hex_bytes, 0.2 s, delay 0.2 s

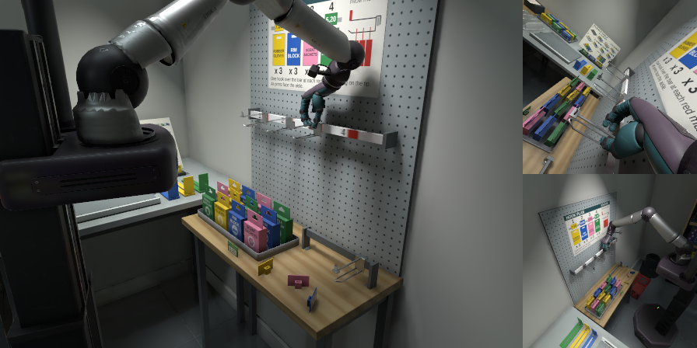R 156 181 1066, -2 100 8, -56 -8 82, 16, tips 15 31 125, 24 62 126, 6 62 125, -10 42 59, -22 41 53. Base. Camera 606, 0 31 95, 100 0 0

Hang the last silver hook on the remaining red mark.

80D80378D800800800D4A8008008008008008008008008008017FE80E7FB800813800800800
